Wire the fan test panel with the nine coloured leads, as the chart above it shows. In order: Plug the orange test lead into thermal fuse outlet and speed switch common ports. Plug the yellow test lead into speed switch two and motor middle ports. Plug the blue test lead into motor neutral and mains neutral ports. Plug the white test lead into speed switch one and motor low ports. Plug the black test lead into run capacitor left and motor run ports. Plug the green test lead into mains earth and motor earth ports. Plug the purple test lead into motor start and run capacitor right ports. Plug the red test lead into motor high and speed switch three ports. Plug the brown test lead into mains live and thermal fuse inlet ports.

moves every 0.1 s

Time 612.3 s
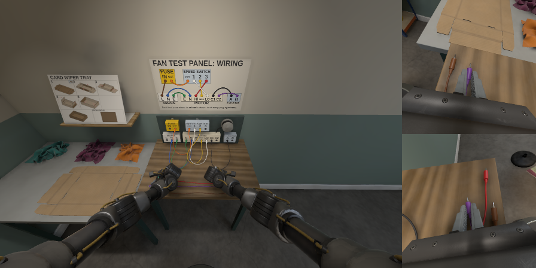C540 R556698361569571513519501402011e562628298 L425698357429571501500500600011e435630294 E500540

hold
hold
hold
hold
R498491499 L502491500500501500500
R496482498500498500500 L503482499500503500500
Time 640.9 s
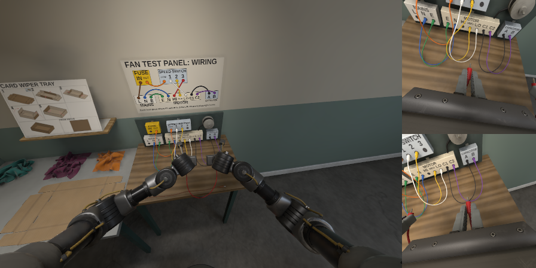C540 R522650374494570571600500509011e585631292 L482652373494571570600500508010e421629293 E500540

hold
hold
L500499500 B501500500
B508500502
B521500505
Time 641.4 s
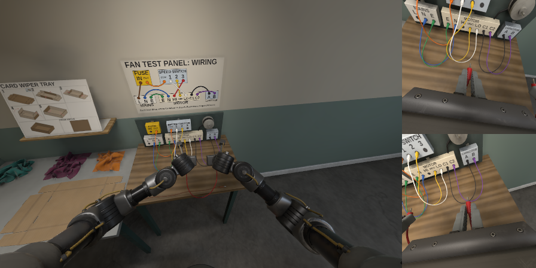C540 R522649375494570571600500509011e585631293 L481651373494571570600500509010e421629294 E500540

B535500509
B547500512
B555501514
R499502503499500500500 B559501515
B557501514
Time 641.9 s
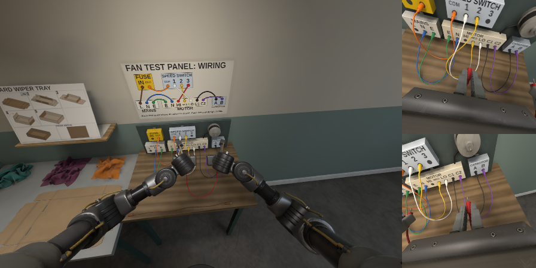C540 R522650374494571570600500509011e585631291 L481652373494571570600500509010e421629292 E500540

B552501512
B541500510
B529500506
B514500504
hold
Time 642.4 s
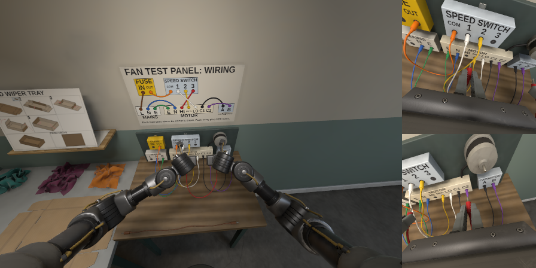C540 R522650374494571570600500509011e585631290 L482652372494571570600500509010e421629291 E500540

hold
hold
hold
hold
hold
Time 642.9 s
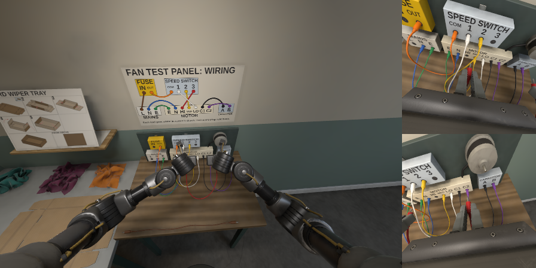C540 R522650374494571570600500509011e585631291 L481652373494571570600500509010e421629293 E500540

hold
hold
hold
hold
hold
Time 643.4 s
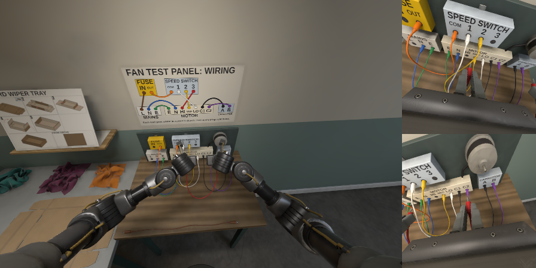C540 R522650374494571570600500509011e585631292 L482651373494571570600500509010e421629293 E500540

hold
hold
hold
hold
hold
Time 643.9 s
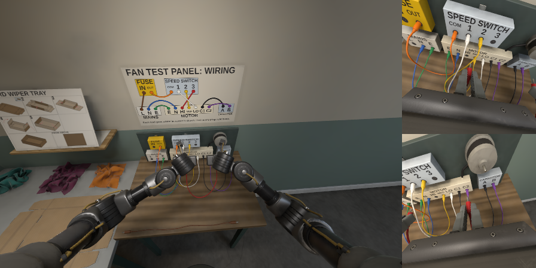C540 R522650374494571570600500509011e585631292 L482651373494571570600500509010e421629293 E500540

hold
hold
R500499501 L499505510
R500499502 L498513520
R500500504 L497528527
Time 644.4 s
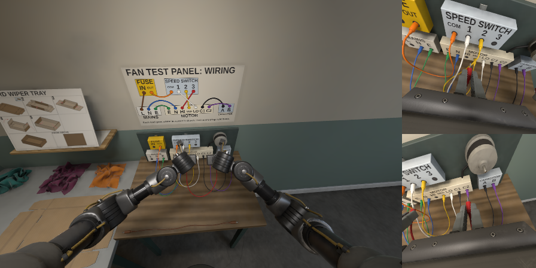C540 R522650375494571570600500509011e585631292 L481653376494571570600500509010e423629293 E500540

R499501505 L497542528
R499500505 L497547526
R499500504 L495546524501500499500
R499500504 L493542519e515502500
R499499504 L491535514
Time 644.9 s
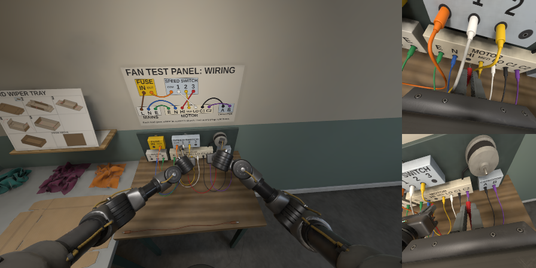C540 R521650377494571570600500509011e584630293 L479677391494571570600500509010e430629294 E500540

R500499504 L494521509
R500500503 L497507506
hold
hold
R500499500
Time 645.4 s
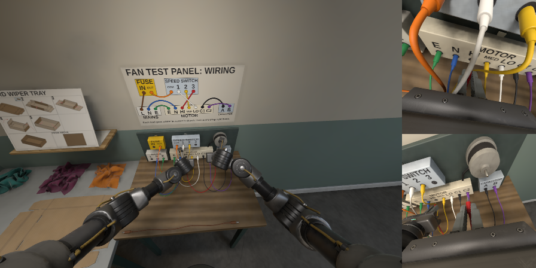C540 R521650379494571570600500509011e583630294 L477682393494571571600500509010e433629295 E500540

hold
hold
L500501503
L500502506
L500501507
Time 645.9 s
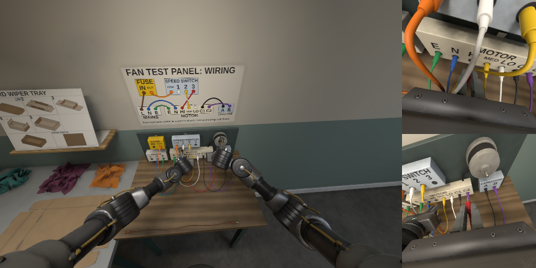C540 R521650379494571570600500509011e583630294 L477683395494571571600499509010e434628296 E500540

L499500507
L499499507
L499499506
L499500505
hold
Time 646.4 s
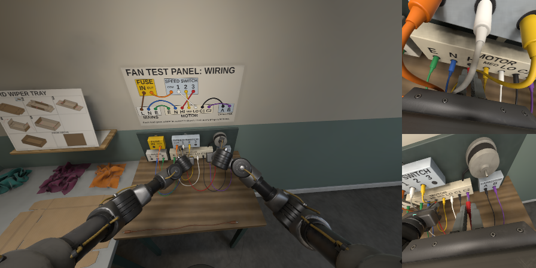C540 R521650379494571570600500509011e583630294 L477683398494571571600499509010e435627298 E500540

hold
L498501506
L498501510
L498501513
L498501514
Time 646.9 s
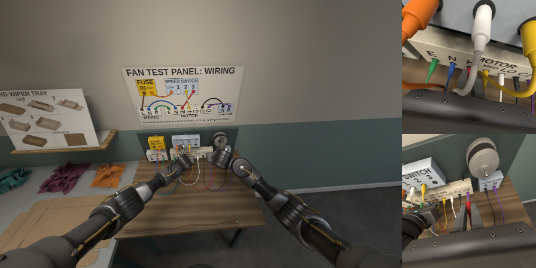C540 R521649379494571571600500509011e583630295 L477683401494571570600500509010e437626300 E500540

L498501513
L498501509
L498501506
L498501502
L499501499
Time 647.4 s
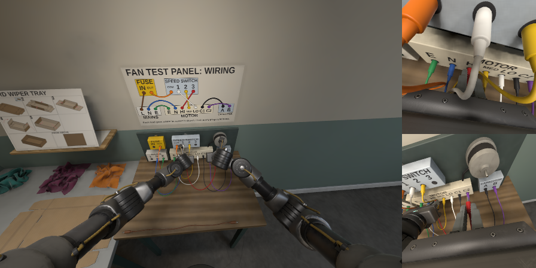C540 R521650379494571570600500509011e583630294 L477683400494571570600499509010e437625299 E500540

L499501498
L499500497
hold
hold
L500499499500500500500
hold
